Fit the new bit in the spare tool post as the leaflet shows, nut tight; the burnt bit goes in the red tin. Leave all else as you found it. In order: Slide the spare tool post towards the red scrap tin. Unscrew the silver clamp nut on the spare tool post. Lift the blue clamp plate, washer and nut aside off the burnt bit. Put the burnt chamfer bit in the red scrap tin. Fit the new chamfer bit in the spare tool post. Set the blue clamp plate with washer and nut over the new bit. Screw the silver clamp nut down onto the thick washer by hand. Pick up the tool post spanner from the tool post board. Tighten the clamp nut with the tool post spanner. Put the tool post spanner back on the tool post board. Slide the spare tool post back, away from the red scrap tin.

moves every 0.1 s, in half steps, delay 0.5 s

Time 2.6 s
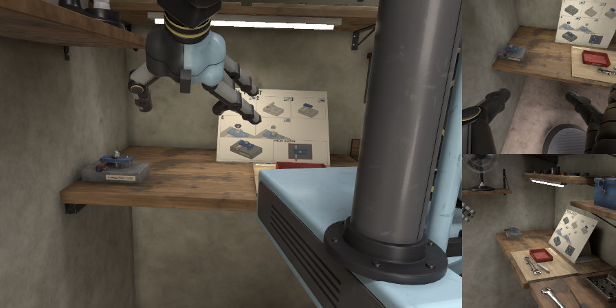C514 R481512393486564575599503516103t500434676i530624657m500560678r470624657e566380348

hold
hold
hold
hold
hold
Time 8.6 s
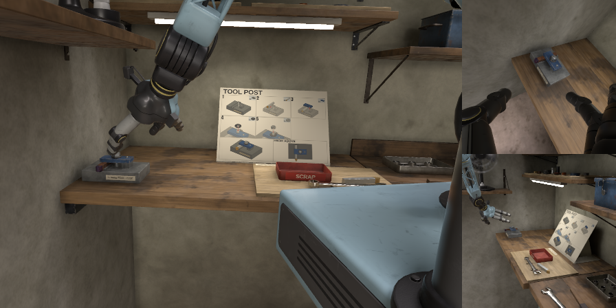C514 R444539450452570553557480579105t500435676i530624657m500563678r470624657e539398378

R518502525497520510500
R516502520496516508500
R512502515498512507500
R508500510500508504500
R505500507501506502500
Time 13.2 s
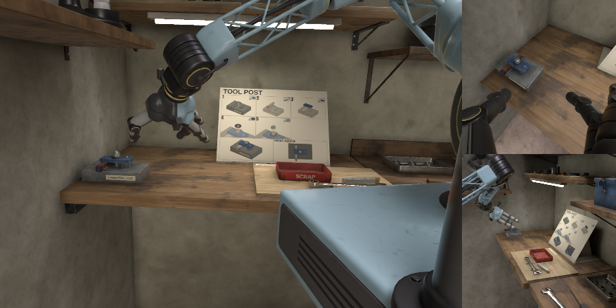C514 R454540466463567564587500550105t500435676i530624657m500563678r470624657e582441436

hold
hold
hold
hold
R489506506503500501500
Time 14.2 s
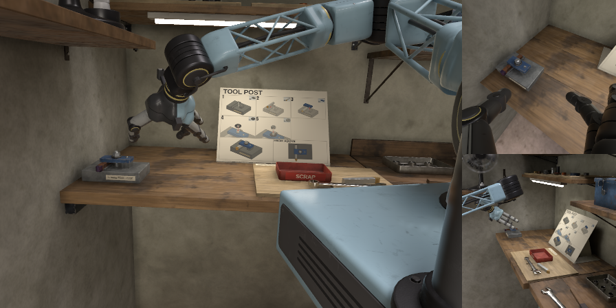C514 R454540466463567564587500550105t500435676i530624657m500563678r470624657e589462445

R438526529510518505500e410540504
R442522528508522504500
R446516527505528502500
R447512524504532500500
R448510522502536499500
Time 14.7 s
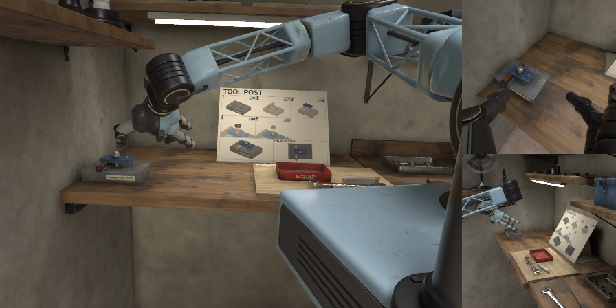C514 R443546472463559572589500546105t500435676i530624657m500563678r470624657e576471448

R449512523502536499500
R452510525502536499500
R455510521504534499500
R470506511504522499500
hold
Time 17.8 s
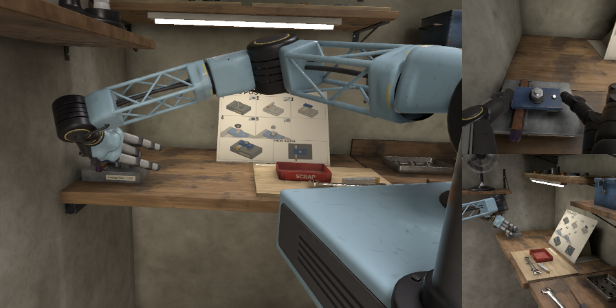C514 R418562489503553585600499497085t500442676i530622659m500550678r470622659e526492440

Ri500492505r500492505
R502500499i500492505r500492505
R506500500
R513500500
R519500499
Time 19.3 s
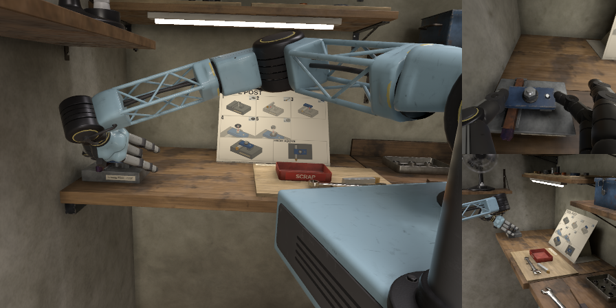C514 R422562488501553585600499499083t500429674i530600675m500535677r470600675e531491442

Rt500544500m500487496
Rt500542500m500488496
R526498505
R523498504m500488496
hold
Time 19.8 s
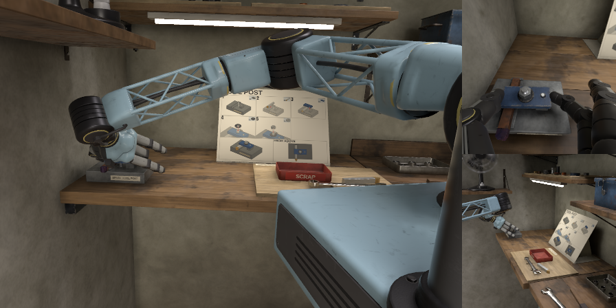C514 R427562488501553585600499499083t500423673i530600675m500529676r470600675e535489443

R539498507e525504510
R557498509t500542500m500487496
R574498511
R581498512t500544501m500491497
R585498515t500544502m500494498
R591498519t500545502m500497499
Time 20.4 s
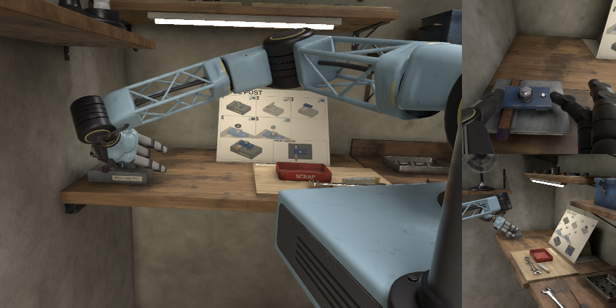C514 R428562488501553585600499499083t500424673i530600675m500530676r470600675e536489444

R593498521500506500500t500545503m500498500
R589500522t500544503
R584500520e558496512
R575500517e555500511
R558500512m500497499e546498508
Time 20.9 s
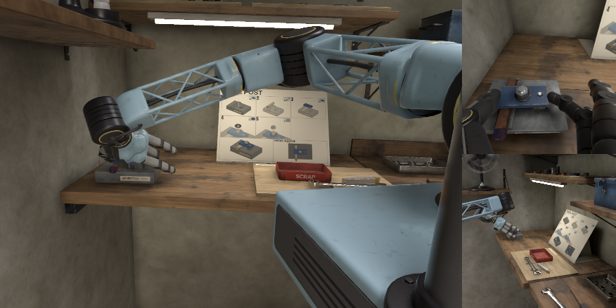C514 R436562487500553585600499500084t500417671i530600675m500525674r470600675e544487446

Re525496504
hold
hold
Rt500544502m500496498
hold
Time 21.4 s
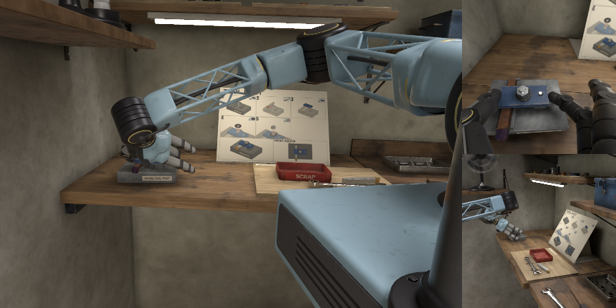C514 R449562489500553585600499500085t500418672i530600675m500526675r470600675e557485449

Rt500544502m500495498
R539500513t500544502
R558502517t500545502m500493498
R576502521
R588504523
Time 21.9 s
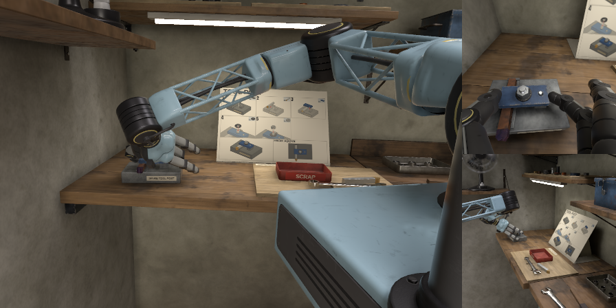C514 R452562489501553585600499500085t500419672i530600675m500527675r470600675e559485449

R593504527e567496507
R594504529t500548503m500498500e569500506
R590504528t500547503
R586504525m500499500
R589504526t500546503
R594504529t500546504m500502501
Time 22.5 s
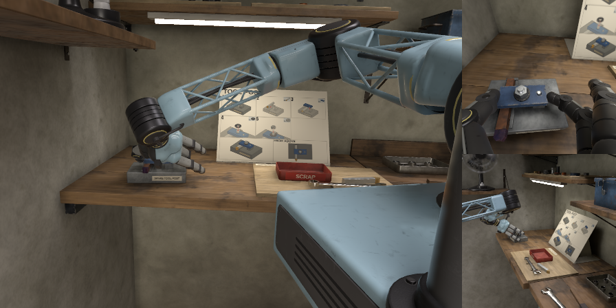C514 R458562490500553585600500501085t500415671i530600675m500524674r470600675e564483450

R594504529t500546504
R592506528m500503501
R586506525t500545504m500503500e563494496
R573504524t500546505m500501500e548500497
R496498500500500500500t500547505e487500500 B500500500
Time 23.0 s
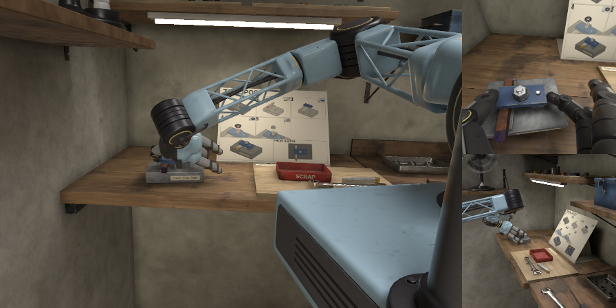C514 R470563492499553585600500501086t500414670i530600675m500523674r470600675e577481451

hold
hold
Rm500490498
R514500503t500532500
R505500502t500539499i500501499m500480494r500501499
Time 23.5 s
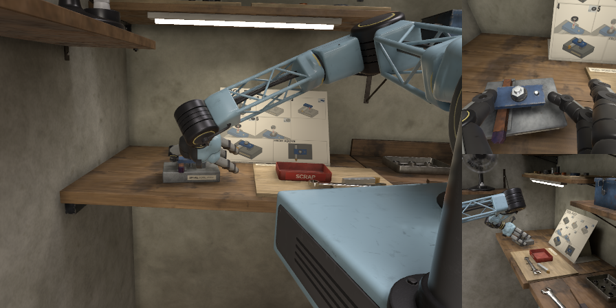C514 R482563495499553585600500501092t500411669i530600675m500527675r470600675e589479450

R493502503t500546497m500469489
R485502501t500529500m500478494
R490500502t500503500i500500501m500491499r500500501
Rt500492499i500499501m500494500r500499501
Rm500493500
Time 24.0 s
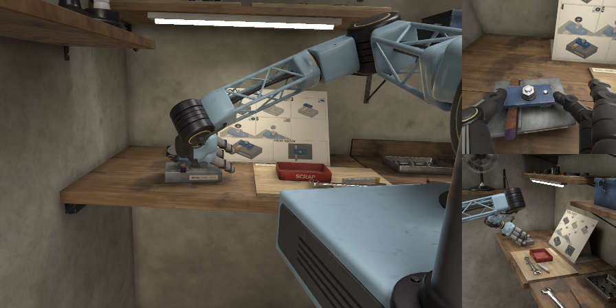C514 R479562494498553585600500502084t500428674i530600675m500536677r470600675e585479450

R496502501t500493500m500494500
Rt500495500m500495500
Rt500495499m500497499
Rt500496500i500511493m500503500r500511493
R498500501t500495501i500518488m500512500r500518488
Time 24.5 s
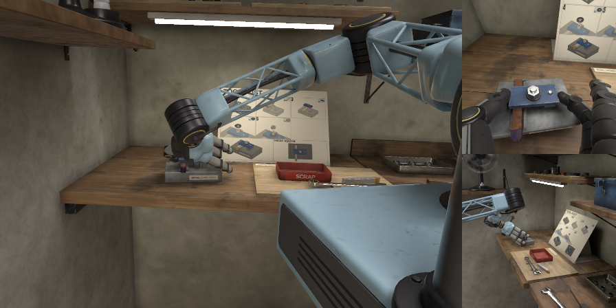C514 R477562494499553585600500501087t500434675i530601675m500544677r470601675e582479450

Rt500499502i500518487m500517500r500519487
R501494502t500502501i500515489m500515499r500515489
R500476500498500501500t500505501i500510493m500507500r500509493
R500460500494496500500t500503500i500506495m500495500r500506495
R501454502485490499500t500505500m500490500
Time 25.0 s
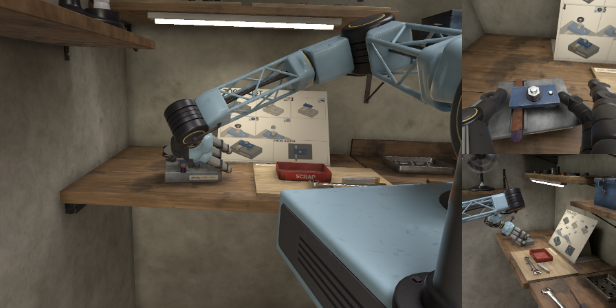C514 R476563494499553585600500501097t500426674i530601674m500546678r470601674e582479451

R502460506476486498500t500507500m500488500e550470490
R500462506470484499500t500509500m500488500e552474489
R498466507471484498500t500511500m500488500e550478490
R499478503483488500500t500512500m500488500
Rt500511500i500504496m500488500
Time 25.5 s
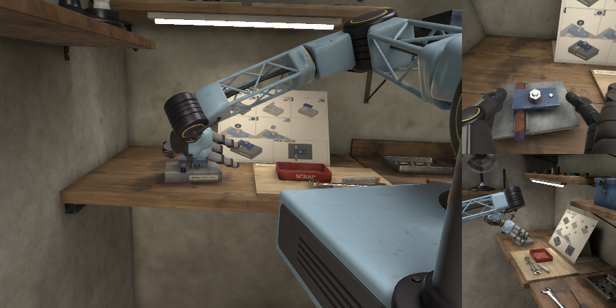C514 R476558494498554584600500502112t500426676i530623658m500561678r470623658e583476450

Rt500510500m500489500
Rt500510500m500488500
Rt500510500m500488500
Rt500511500m500495500
Rt500511500m500496500
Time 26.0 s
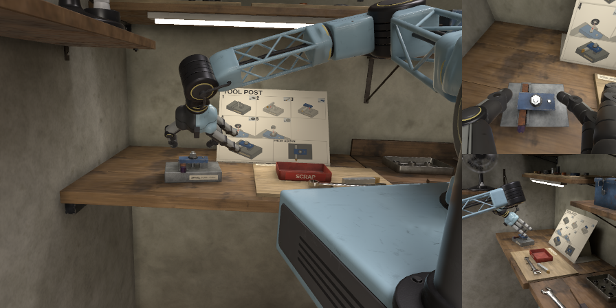C514 R476550495490570570599500515081t500438676i530621661m500543678r470625657e594470447

Rt500512500m500497500
Rt500512500
Rt500512500
Rt500505500m500499500
Rt500507498i500503498m500488496r500498501
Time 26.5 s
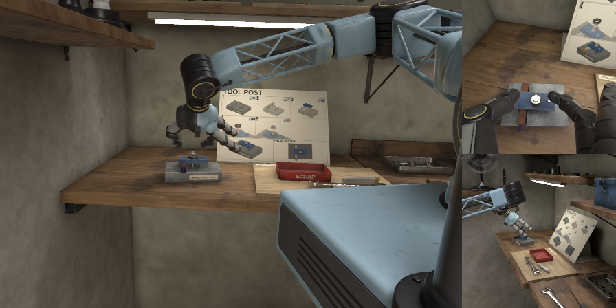C514 R476550495489571570599500515051t500453676i530620661m500527678r470625657e595470447

Rt500502500i500505496m500501500r500500499
Rt500505500m500503501r500501499
Rt500503500i500502498m500499500r500501499
Rt500512496i500497502m500482493r500496504
Rt500501500i500501498m500502500r500500501
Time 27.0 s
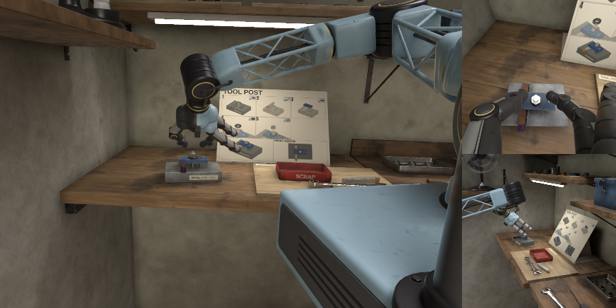C514 R476550495489571570599500515032t500468676i530620661m500524678r470625657e595470447

Rt500499501i500505496r500501499
Ri500505496m500512504
Ri500505496r500501499
R500504504i500504497
R495514515i500502498r500503497
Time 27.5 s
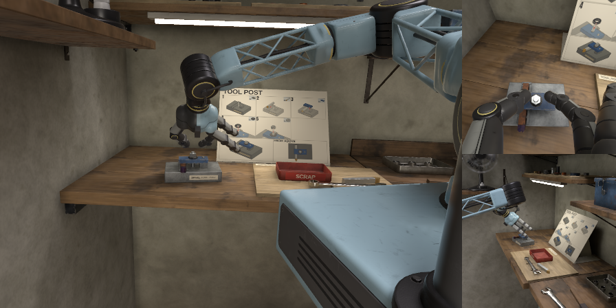C514 R476550495489571570599500515019t500474675i530621660m500516676r470623658e594470447

R490526525r500504497
R488532530499498498500i500501499
R491530527r500503497
R495516515r500501499
R508504504
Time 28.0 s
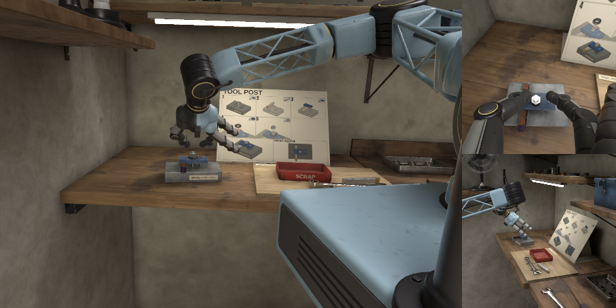C514 R476550495489571570599500515026t500474676i530624658m500524678r470622660e594470447

R529498498
R540498493e541500495
R522500485e523502498
R498500477
R487502471
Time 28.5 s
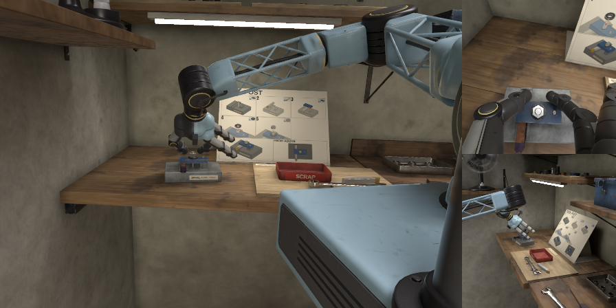C514 R473557502489571570599499516027t500474676i530623658m500524678r470625657e591474449

R491502465t500502499
R506502464
R519500470t500505499
R527500475t500506498
R518500480t500508498
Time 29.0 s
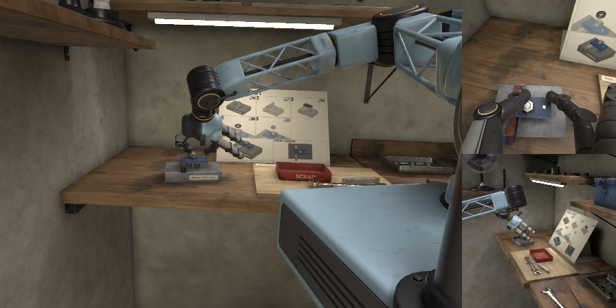C514 R478556500489571570599500516028t500472676i530623658m500524678r470625657e596474448

R485502484e484506504
R452502486t500505499
R438500493t500500501
R451498501t500498501
R482498513t500497501
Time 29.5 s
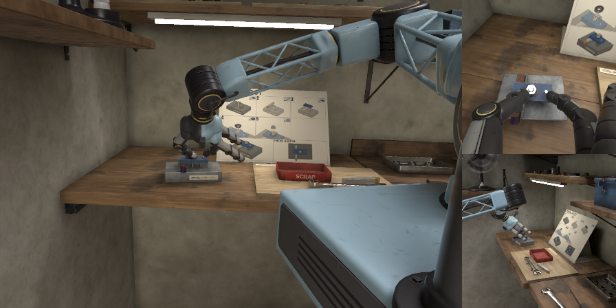C514 R479556491489571570599500516030t500470676i530623658m500524678r470625657e597472448

R502500523
R509500531m500495499
R505500530m500494499
R494500530m500493499e503512503
R483502528m500492499
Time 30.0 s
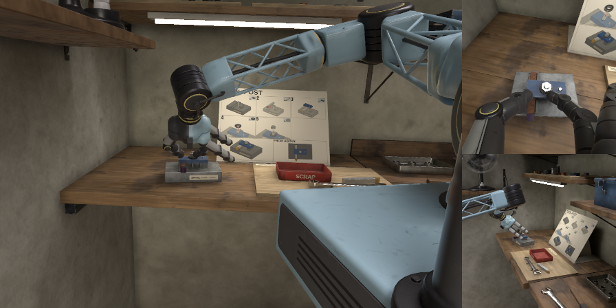C514 R471557489490571570599499516027t500476676i530623658m500526678r470625657e588473449

R475500524
R484500519m500492499
R515500518m500493498
R549500518
R562498511m500501500e557496493
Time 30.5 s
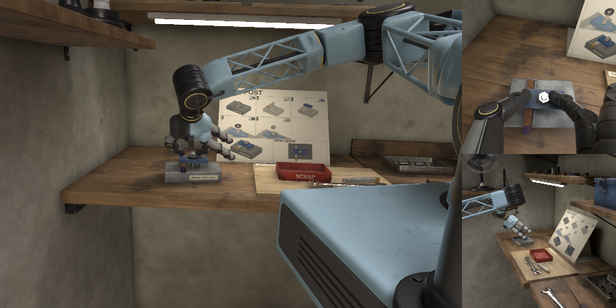C514 R471557495490571570599499515031t500474676i530623658m500528679r470625657e589474449

R549500499m500504501
R520500486
R496500478
R486502469m500502500
R493502464m500501500
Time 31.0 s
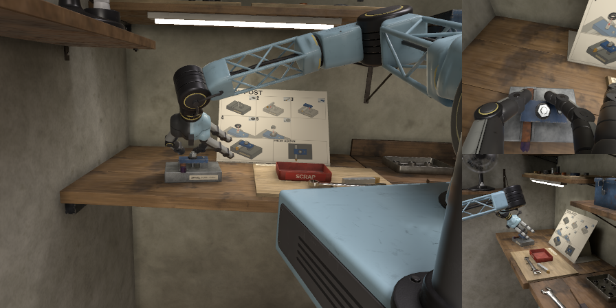C514 R472557501489571570599499516022t500474676i530623658m500520677r470625657e590474449

R506500464t500503499
R519500470t500505498
R527502475t500507498e522496496
R518500480t500508498e516502498
R485500484t500508498
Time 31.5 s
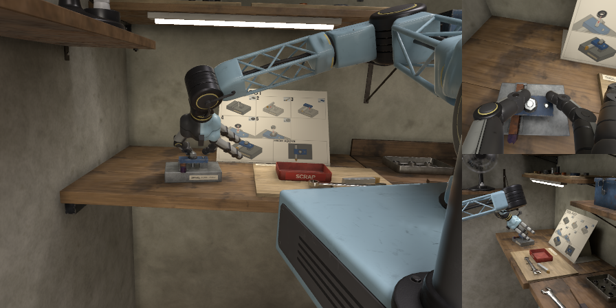C514 R477557498489571570599500516029t500471677i530623658m500523678r470625657e595473448

R453500488
R440500493t500499500
R452498503
R482498513t500497501
R502500523
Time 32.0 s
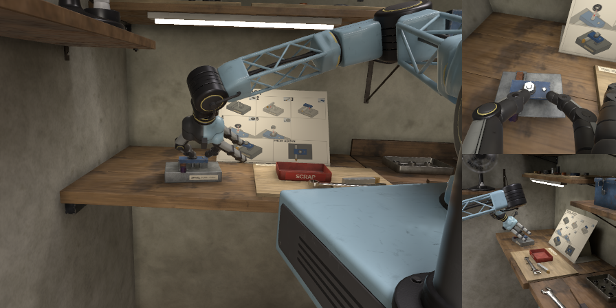C514 R480557491489571570599500516028t500473676i530623658m500524678r470625657e598472448

R509500531m500495499e518510502
R508500527m500494499
R504500518m500493499
Rm500493499
Rm500493499
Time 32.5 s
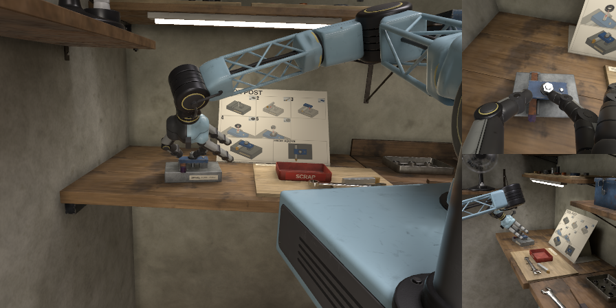C514 R470557490490571570599499515030t500475675i530623658m500528679r470625657e588473449

hold
Rm500493498
hold
R493500505m500493498
R484500515m500493498
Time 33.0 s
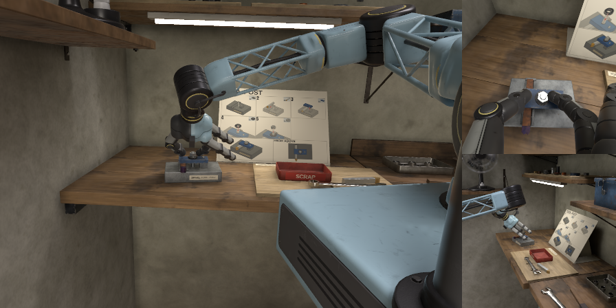C514 R472557495489571570599499516029t500474676i530623658m500526679r470625657e590474449

R476500522m500492498
R474500521
R492500518
R529500519m500494498
R555500516m500497499
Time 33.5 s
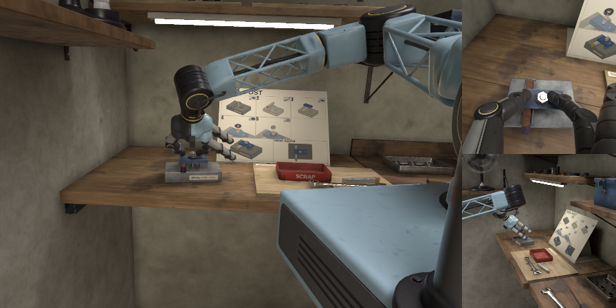C514 R472557495489571570599499516028t500474676i530623658m500526679r470625657e590474449

R560498507m500504501e557496493
R540500493m500506501
R513500482m500505501
R493500475m500503501
R487502466
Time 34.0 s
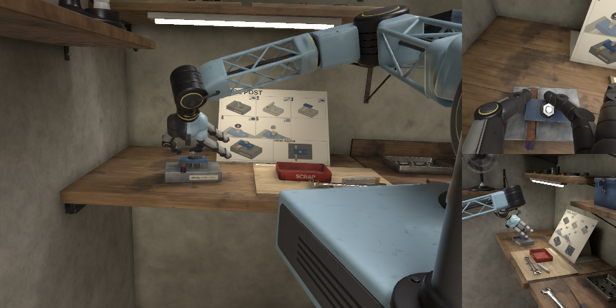C514 R470557500489571570599499516021t500474676i530623658m500519677r470625657e589475449

R495502463t500503499
R511500466
R522498473t500506498
R529502474t500508498e526500496
R510500481t500509498
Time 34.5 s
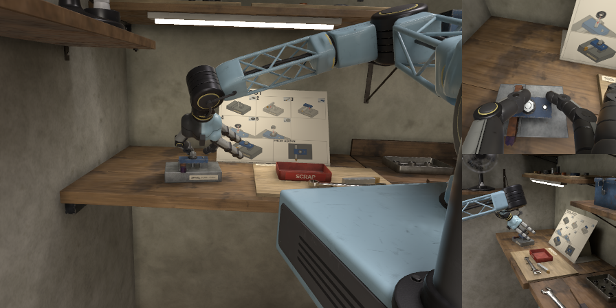C514 R478556499489571570599500516028t500471677i530623658m500523678r470625657e596473448

R475500486t500508498
R445500489
R438500495t500499500
R462500506t500497501
R491498516
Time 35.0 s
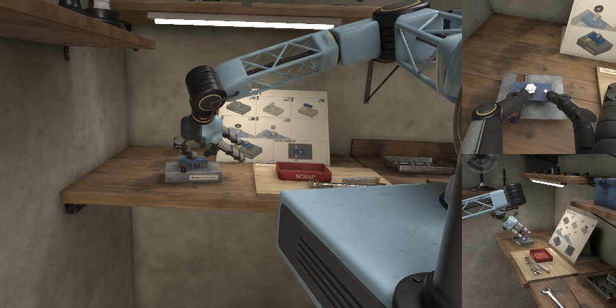C514 R480557491489571570599500516031t500470677i530623658m500524678r470625657e598472448

R505500526m500496499e511510502
R509500531m500494498
R503500531m500494499
R490500529m500493499
R479500525m500493499
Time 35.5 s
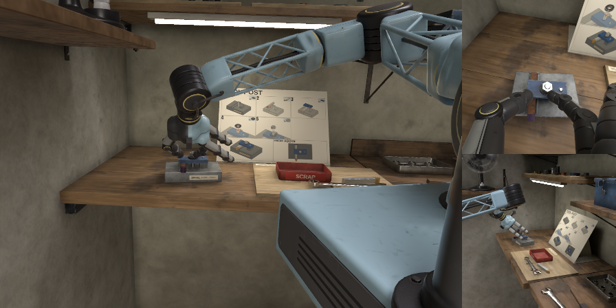C514 R471557489490571570599499515028t500476675i530623658m500528679r470625657e588473449

R474500521m500492498
R492500518m500492498
R529500519
R556500518e556500496
R560498507m500502501
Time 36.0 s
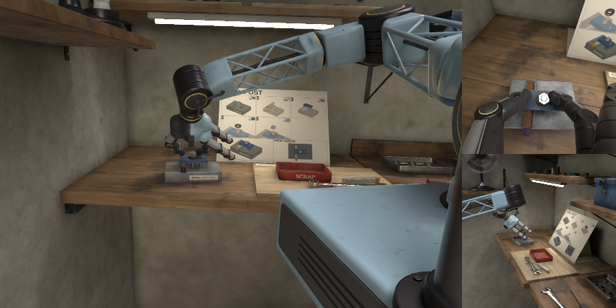C514 R471557496490571570599499515030t500474676i530623658m500528679r470625657e589474449

R540500493m500504501
R513500482m500504501
R493502475
R487502466
R497502463t500503499m500501500
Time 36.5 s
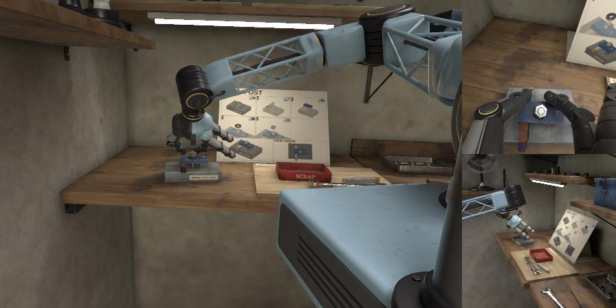C514 R474557501489571570599499516022t500474676i530623658m500519677r470625657e592474449

R511500466
R524498472t500506498e520498497
R528500472t500508498e526502496
R510500481t500509497e504500499
R474500486t500508498
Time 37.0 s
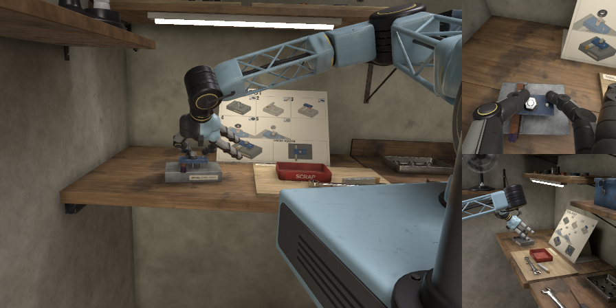C514 R477557498489571570599500516030t500470677i530623658m500523678r470625657e595473448

R446500488
R440500495t500499500
R460500507t500497501
R489500517
R505500526
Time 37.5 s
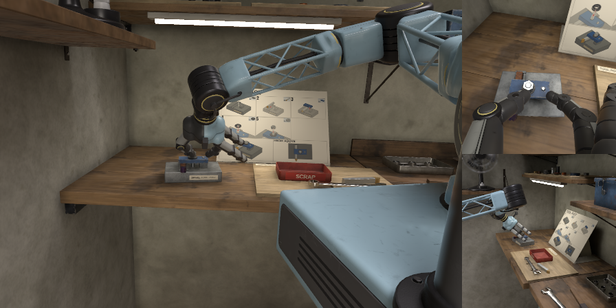C514 R481557490489571570599500516027t500473676i530623658m500524678r470625657e598473448

R512500532m500495499e520510501
R507500525m500494499
R503500514m500493499
Rm500493499
hold
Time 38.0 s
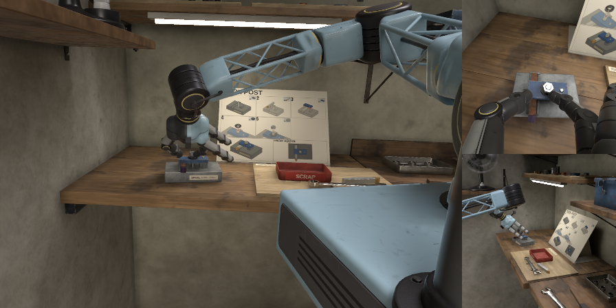C514 R470557490490571570599499515030t500475675i530623658m500528679r470625657e588473449

Rm500493498
R493500505
R486500514m500493498
R478500521
R474500521m500492498
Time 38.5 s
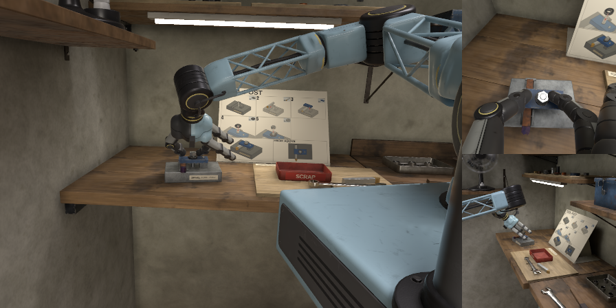C514 R472557495489571570599499516029t500474676i530623658m500526679r470625657e590474449

R492500518m500492498
R527500520
R554498518e554496495
R560498507m500503501e557498493
R540500493m500505501
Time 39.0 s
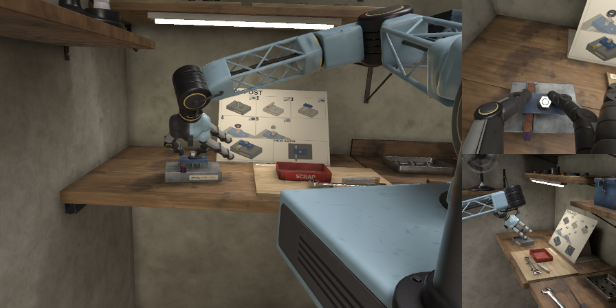C514 R470557498489571570599499516028t500474676i530623658m500526679r470625657e588475449

R513500482m500505501
R493502475
R487502466
R497502463
R511500466t500505498
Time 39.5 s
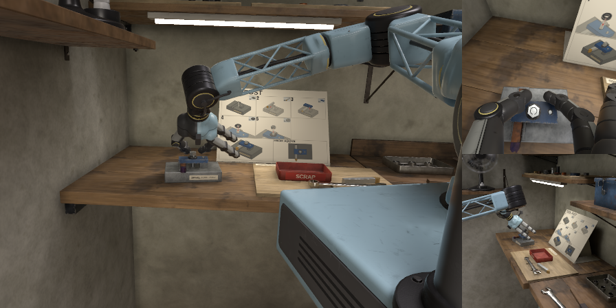C514 R477557502489571570599500516021t500474676i530623658m500519677r470625657e595474449

R524500472t500506498
R528500472t500508498
R510500481t500509498
R475500486t500508498e474508505
R447502490e450514510
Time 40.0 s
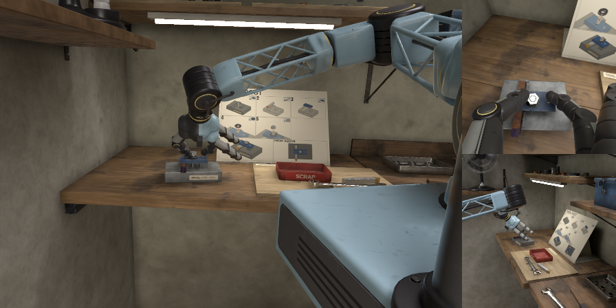C514 R477557496489571570599500516031t500470677i530623658m500523678r470625657e595473448

R438500495t500500501e446512510
R460498507t500497501
R489498515
R505500526
R511500530m500495499
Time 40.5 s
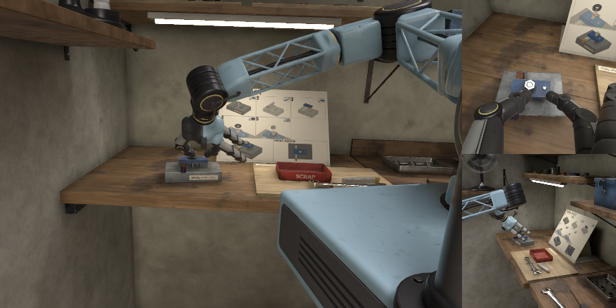C514 R479557490489571570599500516025t500476675i530623658m500524678r470625657e596472448

R503500531
R489500528m500494499
R479500525m500494499
R475500520m500493499
R494500519m500494499
